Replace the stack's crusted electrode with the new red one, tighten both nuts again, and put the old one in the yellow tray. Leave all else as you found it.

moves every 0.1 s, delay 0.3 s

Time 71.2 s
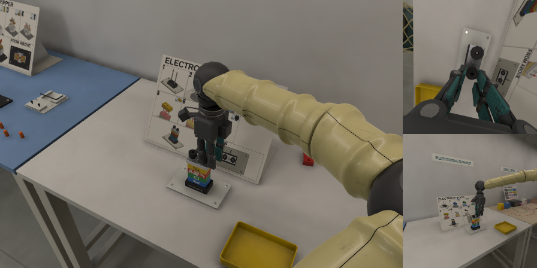C540 R503648409500600500555500583024e553566303

R500500507500453500500
R500500505500471500500
R501500502500489500500
R501500501
hold
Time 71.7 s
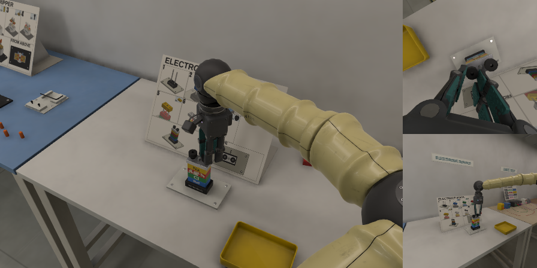C540 R503648413500600499461500592024e555574306

R501500501500500500515
R501500501500500500507
hold
hold
R499500500501504500500
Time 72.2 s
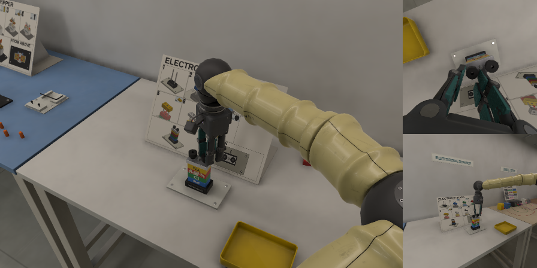C540 R503648413499600499456500590037e555575306

R500500497501522500500
R501499494500541500500
R500498493500549500500
R499499493500550500500
R498500494500551500500e496487496
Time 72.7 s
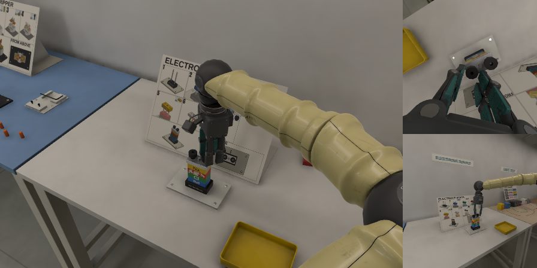C540 R504648413499600500478500598031e555574306

R497500494500551500500e496488497
R495499494500551500500e494484497
R494499495500551500500
R494499497500551500500
R494499498500547500469
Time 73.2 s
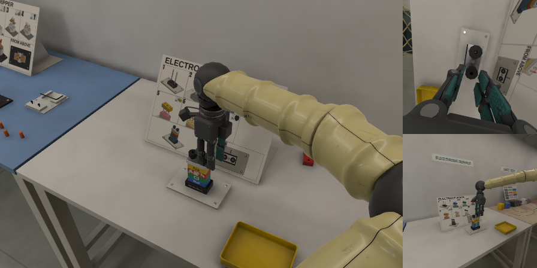C540 R503648409500600500559500581031e553566303

R496499498500530500500
hold
hold
R501500500500496500500
R503500501500478500500
